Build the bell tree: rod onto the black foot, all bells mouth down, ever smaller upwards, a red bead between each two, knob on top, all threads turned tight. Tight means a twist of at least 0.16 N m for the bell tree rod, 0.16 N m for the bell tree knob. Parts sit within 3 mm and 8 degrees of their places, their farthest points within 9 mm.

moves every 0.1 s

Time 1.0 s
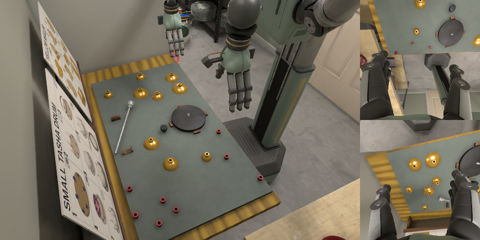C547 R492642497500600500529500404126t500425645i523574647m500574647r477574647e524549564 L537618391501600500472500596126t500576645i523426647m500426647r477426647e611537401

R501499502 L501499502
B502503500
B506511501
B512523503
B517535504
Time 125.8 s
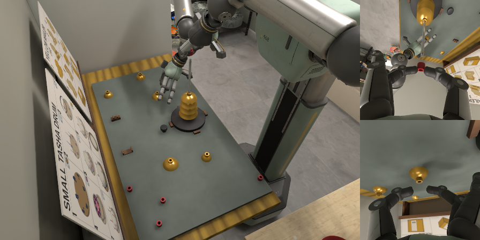C547 R480681469449585491512496401025t500478629i523602629m500520631r477602629e502586539 L511610431473585546418505443011t500517629i523416643m500488631r477422645e575554337

hold
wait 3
L502504500499500499500
L502508499499500498500
L501510500e497502501
L501510500e498503500
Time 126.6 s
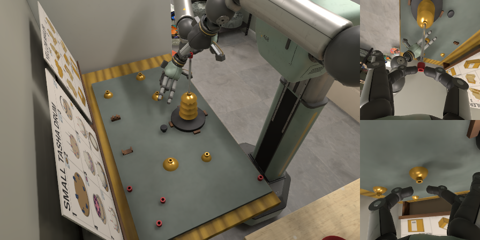C547 R480681469449585491512496401025t500478629i523602629m500520631r477602629e502586539 L511614431475586545418506443011t500517629i523416643m500488631r477422645e574554338

L502511500e497505499
L502513499m500512493e496507498
L501521499e495510497
L501530500
L501537500
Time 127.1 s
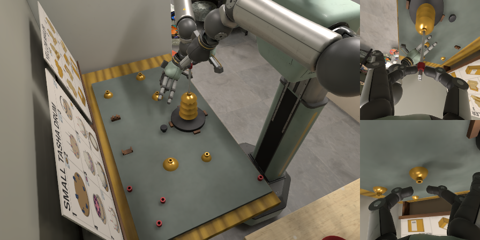C547 R480681469449585491512496401025t500478629i523602629m500520631r477602629e502586539 L511626431475586545418506443011t500517629i523416643m500488631r477422645e572559336

L501542500
L502545500
L502543500500500500500e490521498
L502537500
L502529500
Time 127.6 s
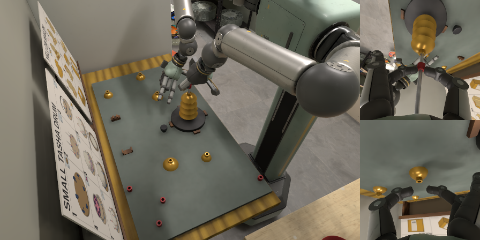C547 R480681469449585491512496401025t500478629i523602629m500520631r477602629e502586539 L511648431475586545418506443011t500517629i523416643m500488631r477422645e567570335

L502520500
L501511500t500494497i500496498m500509495
L501505500t500498499i500499499m500503498
Lt500501500i500501500m500499500
Li500501501
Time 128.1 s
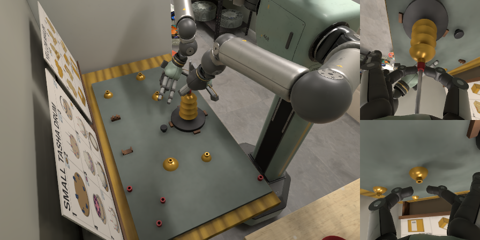C547 R480681469449585491512496401025t500478629i523602629m500520631r477602629e502586539 L511653431475586545418506443011t500517629i523416643m500488631r477422645e565574335

L502499499t500502500m500499500
L504498495t500503500i500495497m500496500r500493497
L508497490t500506500i500489492m500493500r500484491
L515495481t500504500i500487491m500493500r500484491
L521494472500499500500t500502500i500488491r500485490
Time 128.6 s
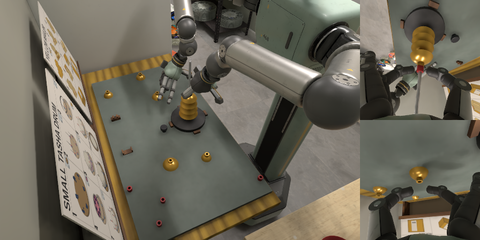C547 R480681469449585491512496401025t500478629i523602629m500520631r477602629e502586539 L515651425475586545418506443023t500522629i523405635m500481631r477408637e570574331

R502499499 L519497465500497500500i500492493r500489492e535502477
L512503461500495500500i500495495r500492494e534504480
L498512460500491500500
L487519459500487500500r500498498
L482523458500484500500
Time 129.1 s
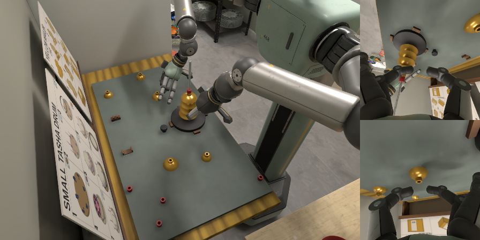C547 R480681468449585491512496401025t500478629i523602629m500520631r477602629e502586539 L516655406469585542426506433024t500522629i523398630m500480631r477398630e586578320

L482523457499484501500
L482522457499484501500i500499500r500497497
L482522457500484501500
L482523458500484501500e507512496
L482524459499485501500e503508498
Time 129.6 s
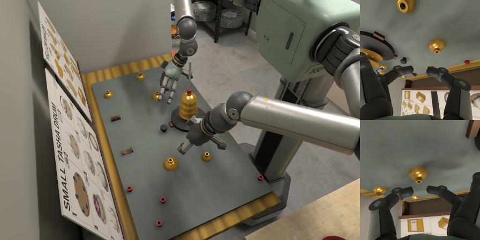C547 R480681468449585491512497401025t500478629i523602629m500520631r477602629e502586539 L504670380456585529452505412024t500522629i523397629m500480631r477400631e593586316

L482524470499488501500
L483526481499491501500
L488520493
L493513500
L497505502
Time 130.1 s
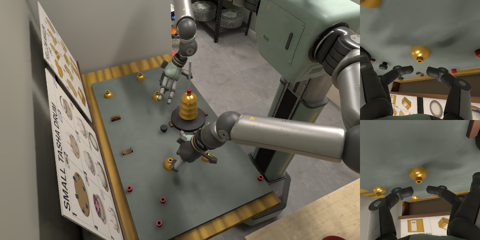C547 R480681468449585491512496401025t500478629i523602629m500520631r477602629e502586539 L496681373453585524461504408024t500522629i523397629m500480631r477400631e590591317

hold
L501499501500499500500
hold
hold
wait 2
L501498501
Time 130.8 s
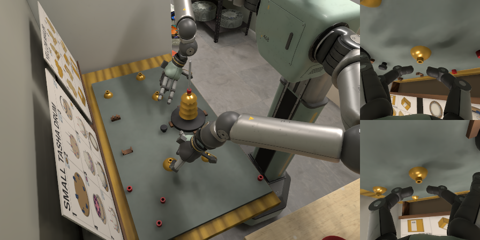C547 R480681468449585491512496401025t500478629i523602629m500520631r477602629e502586539 L496681373453585523462504407024t500522629i523397629m500480631r477400631e589592317

hold
hold
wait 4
L498504502
L495509504
L493512504
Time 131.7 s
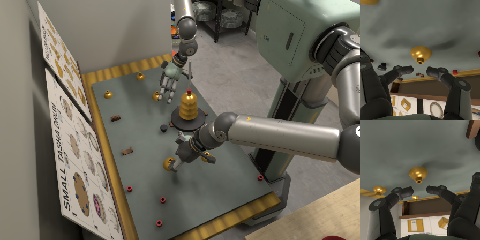C547 R480681468449585491512497401025t500478629i523602629m500520631r477602629e502586539 L495683374453585523462504407024t500522629i523397629m500480631r477400631e587592318

L493513505
L494512504
L496510503
hold
Lt500498500m500502499r500498498
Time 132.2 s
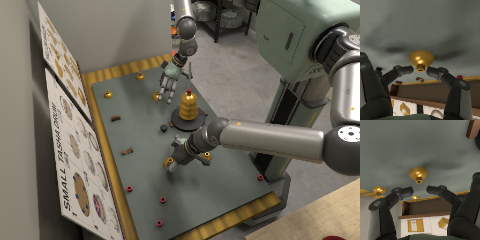C547 R480681469449585491512496401025t500478629i523602629m500520631r477602629e502586539 L492689375453585523462504408024t500522629i523397629m500480631r477400631e583596320

L501499500t500495500m500506499
L501499500500501500500
Lt500496500m500505500
Lt500497500m500505500
Lt500497500m500505500
Lt500500499m500502499
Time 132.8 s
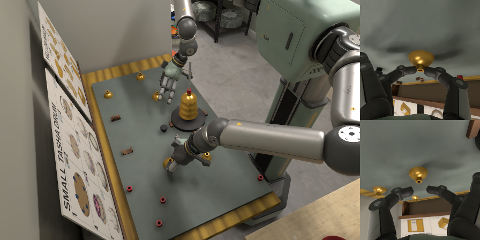C547 R480681469449585491512496401025t500478629i523602629m500520631r477602629e502586539 L492689375453585524461504408013t500517629i523397629m500486631r477400632e583596320

Lt500497497i500503503m500506496r500500499
L501499501t500495495i500506505m500510493r500503503
Lt500494496i500508506m500510494r500506505
L501498501t500494497i500506505r500505504
L501493501t500493497i500506505m500511495r500505504
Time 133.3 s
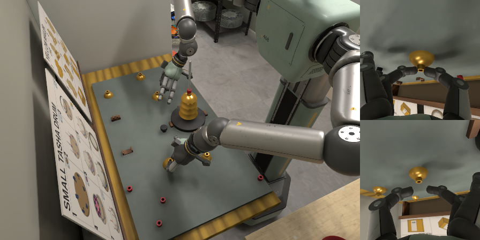C547 R480681468449585491512496401025t500478629i523602629m500520631r477602629e502586539 L492688375453585524461504408011t500517628i523405635m500488629r477406637e583595320

L500486500i500507505r500504503
L500476501t500492497i500506504r500503502
L501466502e502481500
L503457508500502500500t500492496i500504502m500511494r500502501
L506453515500505500500i500504503m500512494r500502501
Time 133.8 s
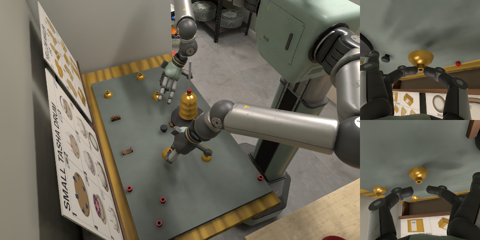C547 R480681468449585491512496401025t500478629i523602629m500520631r477602629e502586539 L492672377453585525459504409010t500516629i523413641m500488630r477411640e585588319

L507451521500507500500i500505503r500503502
L508454524500508500500i500503502r500504502
L508454525499508500500i500499499e496476506
L509454526499509500500i500499499e495476507
L509453526500509500500r500503502e497476507
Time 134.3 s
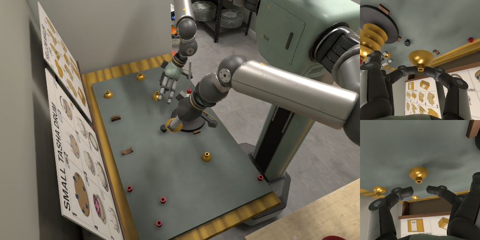C547 R480681469449585491512497401025t500478629i523602629m500520631r477602629e502586539 L497647390457585531446503416010t500516629i523415642m500488631r477416642e586576321

L509455525500508500500i500502501r500504502e497479507
L508454526500509500500i500503502m500512493e495478509
L508455525500509500500r500501500e495478510
L508454525500508500500i500502501r500501500e496477511
L509453526500509500500i500500499r500502501e496476513
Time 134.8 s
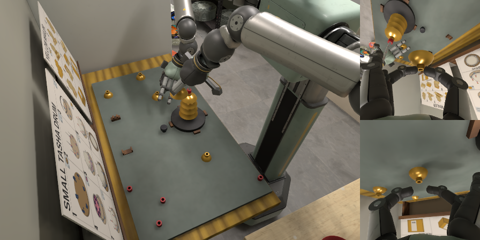C547 R480681469449585491512497401025t500478629i523602629m500520631r477602629e502586539 L501622403462585537433503425010t500516629i523418644m500488631r477420644e584564326

L510455527500509500500e495477514
L510458529500509500500i500501500r500503501e493479515
L511464535500509500500i500504502e490480517
L513472539500510500500e488482518
L513482539500509500500
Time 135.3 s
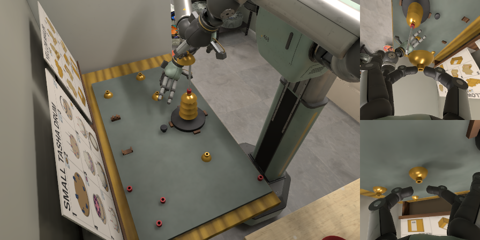C547 R480681469449585491512496401025t500478629i523602629m500520631r477602629e502586539 L507603421469585543421503438010t500516629i523421645m500488631r477423645e581552334

L512490535500507500500
L509496525500505500500
L506498515
L504499507
hold
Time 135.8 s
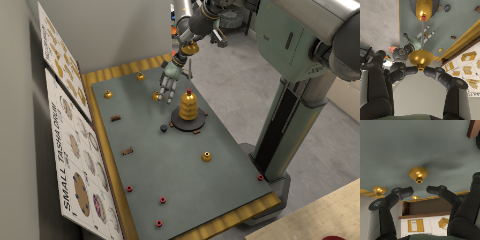C547 R480681469449585491512496401025t500478629i523602629m500520631r477602629e502586539 L510602431472585544418503443010t500516629i523422645m500488631r477423645e577549339

hold
hold
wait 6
L502500499
hold
hold
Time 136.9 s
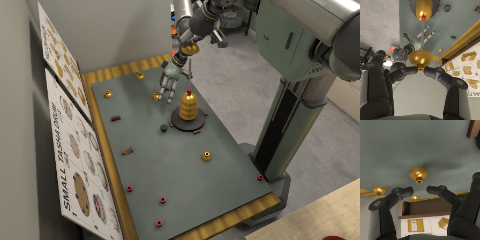C547 R480681469449585491512496401025t500478629i523602629m500520631r477602629e502586539 L510602431472585544418503443010t500516629i523422645m500488631r477423645e577549339

hold
L501505500
L501512500
L502521500499501501500
L502527499
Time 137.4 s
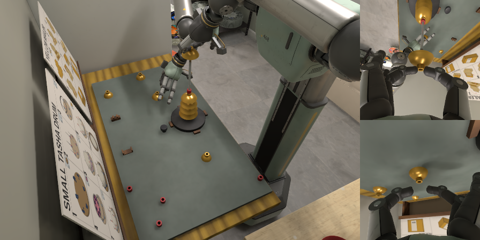C547 R480681469449585491512496401025t500478629i523602629m500520631r477602629e502586539 L511609431472585544417502444010t500516629i523422645m500488631r477423645e576551338

L502524499499500500500
L502516499
L502514500e497504499
L501515500e497505499
L501525500e494511498
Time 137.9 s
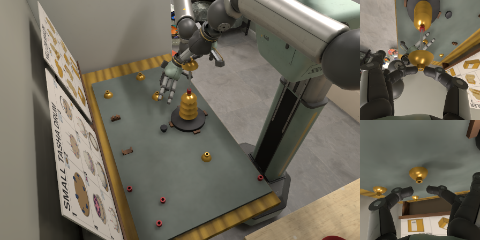C547 R480681469449585491512496401025t500478629i523602629m500520631r477602629e502586539 L511619431472586543418501443010t500516629i523422645m500488631r477423645e574555337

L502537500
L501544500
L501548499
L502543500
L502537500e492518499
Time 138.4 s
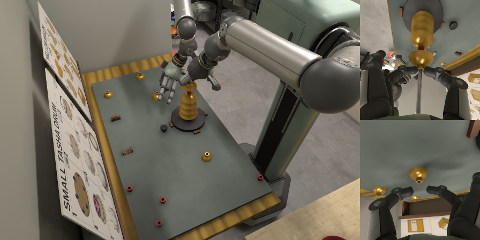C547 R480681469449585491512496401025t500478629i523602629m500520631r477602629e502586539 L511643431472586543418502443010t500516629i523422645m500488631r477423645e568568335

L502526500
L501513500t500494497m500509495
L501505500t500498499m500503499
Lt500501500m500499500
L501499499500499500500
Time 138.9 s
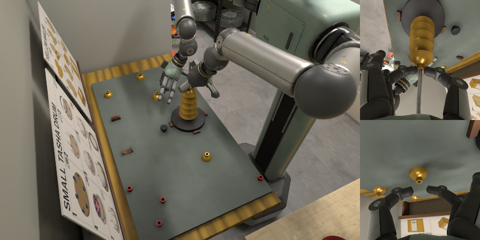C547 R480681469449585491512496401025t500478629i523602629m500520631r477602629e502586539 L511649431472586543418502443011t500516629i523422645m500488631r477423645e566571335

L502499499t500502500
L505498496t500502500i500498499m500498500r500498499
L508496490t500504500i500489494m500495500r500489494
L515495481t500505500i500485491m500493500r500483491
L520494472t500504500i500482488r500484490
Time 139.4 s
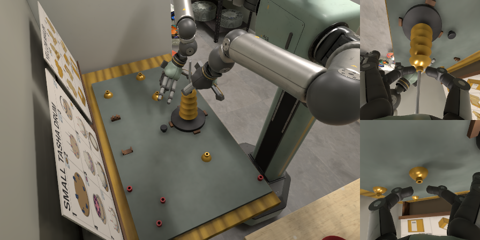C547 R480681469449585491512496401025t500478629i523602629m500520631r477602629e502586539 L514648426471586543418502443019t500520629i523414641m500484631r477414641e571571331

L520497464500497500500t500502500i500487491r500488492
L514501460500493500500i500491493r500490492
L502509458501488500500i500494495e532510481
L491515457501484499500r500495496
L486517457501483499500
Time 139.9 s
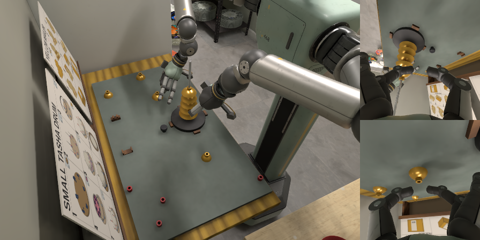C547 R480681468449585491512496401025t500478629i523602629m500520631r477602629e502586539 L516652402464585538431503428024t500522629i523398630m500480631r477398629e589576320

L486518456501482500500
L486518456501481500500
L487518456501481500500
L487518456501481500500e512510495
L486518456501481500500e508507497
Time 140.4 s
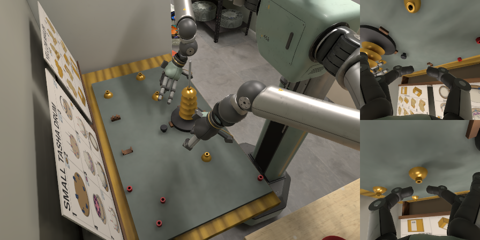C547 R480681468449585491512496401025t500478629i523602629m500520631r477602629e502586539 L507662378453585525460506408024t500522629i523398629m500480631r477397629e598584315

L485517456500481500500
L486517457500482500500
L487517457501482500500
L487517457501482500500
L486517456501481500500
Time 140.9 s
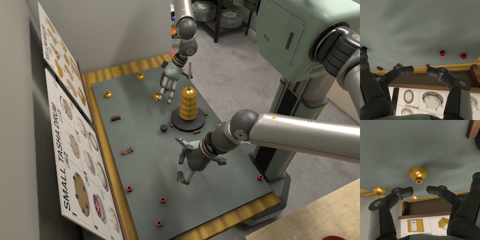C547 R480681468449585491512497401025t500478629i523602629m500520631r477602629e502586539 L499671356448585511490507401024t500522629i523398629m500480631r477397629e600589314

L485518459501482500500
L484520468500486500500
L485521478500491500500e482507504
L489518489500495500500e484506504
L493512496e488505503
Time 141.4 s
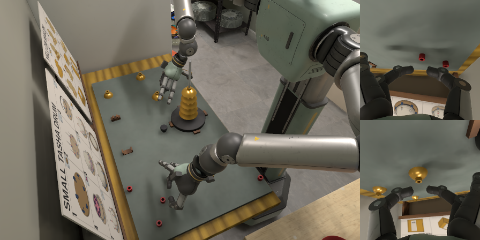C547 R480681468449585491512497401025t500478629i523602629m500520631r477602629e502586539 L490683340448585500513508401024t500522629i523398629m500480631r477397629e595593315

L498506500e493503502
hold
hold
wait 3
L500499501
L500498501
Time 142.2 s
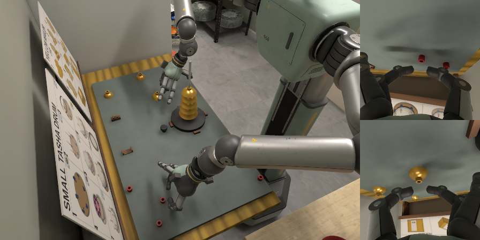C547 R480681468449585491512497401025t500478629i523602629m500520631r477602629e502586539 L490684340447585500513508401024t500522629i523398629m500480631r477397629e593593316

hold
hold
hold
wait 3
L498504501
L495509500
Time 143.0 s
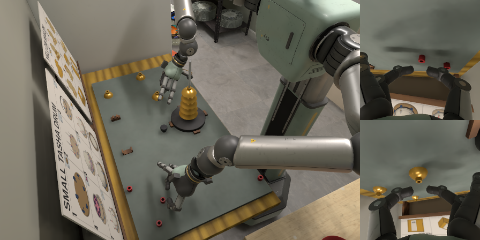C547 R480681468449585491512497401025t500478629i523602629m500520631r477602629e502586539 L489685340447585500513508401024t500522629i523398629m500480631r477397629e593593316

L492513499
L492514500
L493512500
L496509500
L498504501
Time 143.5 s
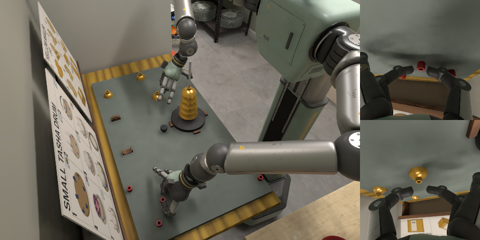C547 R480681468449585491512497401025t500478629i523602629m500520631r477602629e502586539 L485692340448585500513508401024t500522629i523398629m500480631r477397629e588597318

Lt500498500m500502500
Lt500495500m500505500
Lt500495500m500505500
L501499500t500496500m500505500
Lt500496500m500505500
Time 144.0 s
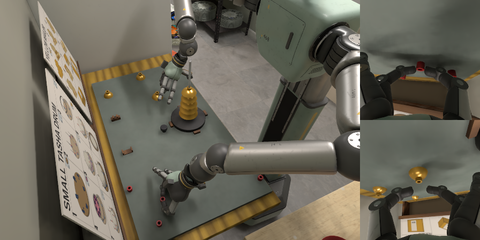C547 R480681468449585491512497401025t500478629i523602629m500520631r477602629e502586539 L485692339447585500513508401014t500517629i523398629m500485631r477397629e588597318

hold
Lt500500498m500503498
L501499501t500498497i500503503m500507495r500504503
L501498501t500499498i500504504m500505497r500506505
L501493501t500497498i500505504m500505498r500506505
L501486501t500496498i500506505m500505498r500506505
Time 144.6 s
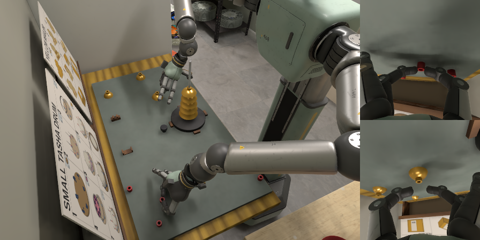C547 R480681468449585491512497401025t500478629i523602629m500520631r477602629e502586539 L485691340447585500513508401012t500517629i523401632m500488630r477402633e588597318

L501474501t500495498i500505504m500506497r500506505
L501463503500501500500i500507505m500507497r500506504e503484499
L504457513500505500500t500494497i500505503m500508496r500503502e505479499
L507456524500509500500i500504503m500509495r500502501
L510458533499512500500t500493497i500505503m500510495r500504502
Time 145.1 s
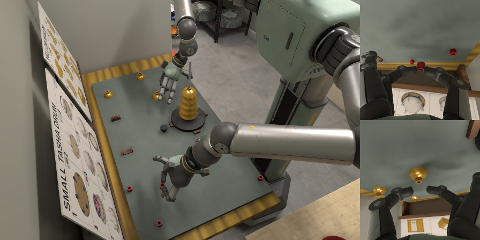C547 R480681468449585491512497401025t500478629i523602629m500520631r477602629e502586539 L486672345447585504506508401011t500517629i523409638m500488630r477409638e592588316

L510459537499514500500i500506504m500511494r500505503
L510461538500515500500t500492496i500504503m500512494r500506504
L510461539500515500500i500504502r500507504
L511461539499515500500e498479504
L511462539499515500500i500500499m500513493r500503501
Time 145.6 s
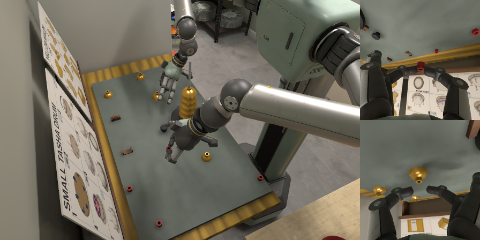C547 R480681468449585491512497401025t500478629i523602629m500520631r477602629e502586539 L492651365449585517479507403011t500517629i523416643m500488631r477418643e593579317

L511463541500515500500i500502501r500503501
L511465542500515500500i500504502r500503501
L511467542500515500500
L512467544500515500500
L513469545500515500500i500503501r500501501
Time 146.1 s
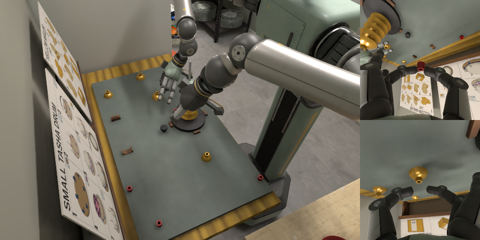C547 R480681468449585491512497401025t500478629i523602629m500520631r477602629e502586539 L498632388456585530452506412011t500517629i523420644m500488631r477421644e590570321

L512471546500515500500e486480513
L512472547499515500500
L513474548499515500500
L513476548500515500500
L513477547500514500500
